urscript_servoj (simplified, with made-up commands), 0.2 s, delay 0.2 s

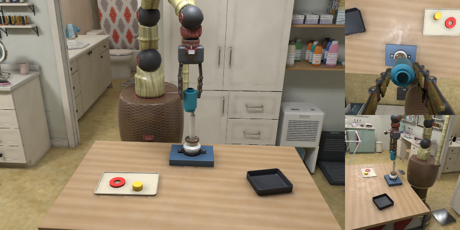R joints -23 4 18 96 0 62 -160, 515 204 1157, -1 0 -100, 4 -100 0, 52. Torso joints 247. Base. Camera 1662 164 1545, -92 -2 -39, -2 100 -1
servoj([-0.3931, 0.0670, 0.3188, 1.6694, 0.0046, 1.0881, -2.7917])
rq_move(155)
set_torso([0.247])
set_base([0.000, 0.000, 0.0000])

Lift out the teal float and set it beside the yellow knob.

servoj([-0.2438, 0.1674, 0.3306, 1.5941, 0.0063, 1.0480, -2.8597])
rq_move(166)
